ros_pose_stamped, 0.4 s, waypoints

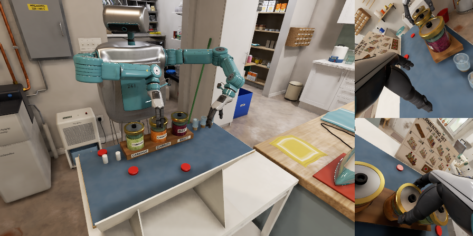R 403 -7 1049, 0 1 -100, 95 -32 -1, 86, tips 15 -3 124, 21 98 125, 4 99 125. L 502 261 1024, 0 -1 -100, -27 96 -1, 96, tips 15 13 123, 21 -106 124, 4 -107 125. Base. Camera 1086 -331 1480, -74 46 -49, 51 86 4
right_pose: {position: {x: 0.4031, y: -0.0071, z: 1.0485}, orientation: {x: -0.812, y: -0.584, z: -0.003, w: 0.006}}
right_gripper: {position: 0.0863}
right_thumb: {thumb_x: 0.0146, thumb_y: -0.0028, thumb_z: 0.1240}
right_index: {index_x: 0.0213, index_y: 0.0983, index_z: 0.1251}
right_middle: {middle_x: 0.0038, middle_y: 0.0987, middle_z: 0.1250}
left_pose: {position: {x: 0.5023, y: 0.2610, z: 1.0243}, orientation: {x: 0.134, y: -0.991, z: 0.003, w: 0.001}}
left_gripper: {position: 0.0960}
left_thumb: {thumb_x: 0.0154, thumb_y: 0.0126, thumb_z: 0.1228}
left_index: {index_x: 0.0208, index_y: -0.1060, index_z: 0.1240}
left_middle: {middle_x: 0.0037, middle_y: -0.1067, middle_z: 0.1249}
base: {forward: 0.0000, left: 0.0000, turn_left: 0.000}

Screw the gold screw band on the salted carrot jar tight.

right_pose: {position: {x: 0.4030, y: -0.0073, z: 1.0486}, orientation: {x: -0.639, y: -0.769, z: -0.002, w: 0.006}}
right_gripper: {position: 0.0960}
right_thumb: {thumb_x: 0.0145, thumb_y: -0.0129, thumb_z: 0.1230}
right_index: {index_x: 0.0214, index_y: 0.1056, index_z: 0.1241}
right_middle: {middle_x: 0.0037, middle_y: 0.1059, middle_z: 0.1250}
left_pose: {position: {x: 0.5027, y: 0.2609, z: 1.0247}, orientation: {x: 0.132, y: -0.991, z: 0.003, w: 0.001}}
left_thumb: {thumb_x: 0.0154, thumb_y: 0.0126, thumb_z: 0.1233}
left_index: {index_x: 0.0208, index_y: -0.1064, index_z: 0.1239}
left_middle: {middle_x: 0.0046, middle_y: -0.1073, middle_z: 0.1247}
base: {forward: -0.0004, left: 0.0008, turn_left: 0.001}
